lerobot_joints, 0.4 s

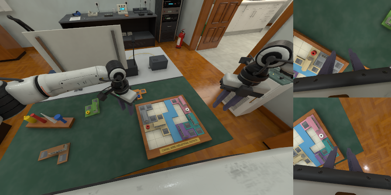R joints 111 87 -111 119 -89 90 -116, 349 -410 948, 0 0 -100, -54 -84 0, 34. L joints 81 19 -91 93 -99 86 31, 448 43 875, 0 0 -100, 68 73 0, 46. Torso joints 378. Base. Camera 145 -13 1342, 62 -11 -77, -17 -99 0
{"right_j1.pos": 111.4, "right_j2.pos": 87.4, "right_j3.pos": -111.1, "right_j4.pos": 119.2, "right_j5.pos": -89.2, "right_j6.pos": 89.7, "right_j7.pos": -115.9, "right_grip.pos": 27, "left_j1.pos": 81.0, "left_j2.pos": 19.5, "left_j3.pos": -91.0, "left_j4.pos": 92.7, "left_j5.pos": -98.5, "left_j6.pos": 86.3, "left_j7.pos": 30.8, "left_grip.pos": 36, "t1.pos": 378.1, "forward.pos": 0.0, "left.pos": 0.0, "turn_left.pos": 0.0}

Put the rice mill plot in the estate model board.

{"right_j1.pos": 111.4, "right_j2.pos": 87.4, "right_j3.pos": -111.2, "right_j4.pos": 119.3, "right_j5.pos": -89.2, "right_j6.pos": 89.8, "right_j7.pos": -115.8, "right_grip.pos": 27, "left_j1.pos": 80.4, "left_j2.pos": 32.2, "left_j3.pos": -88.9, "left_j4.pos": 88.1, "left_j5.pos": -98.0, "left_j6.pos": 85.7, "left_j7.pos": 40.6, "left_grip.pos": 36, "t1.pos": 378.0, "forward.pos": 0.0, "left.pos": 0.0, "turn_left.pos": 0.0}
